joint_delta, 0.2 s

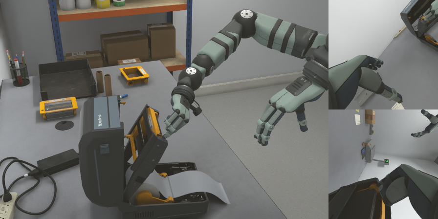R joints 113 51 49 94 -10 -15 -132, 627 -152 284, 76 24 -60, -5 95 31, 0, tips 18 37 67, 14 40 105, 5 36 63, -8 33 56. L joints 154 28 63 110 69 -18 -11, 471 127 432, 0 0 -100, -100 0 0, 81, tips 13 10 103, 18 -89 104, 3 -89 105, -11 -90 102. Torso joints 718. Camera 878 685 844, -25 -84 -48, -96 29 -1

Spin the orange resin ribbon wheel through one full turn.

R494495501489498496502500t500500500i500501500m500500501r500500500 L497498498496499500498500
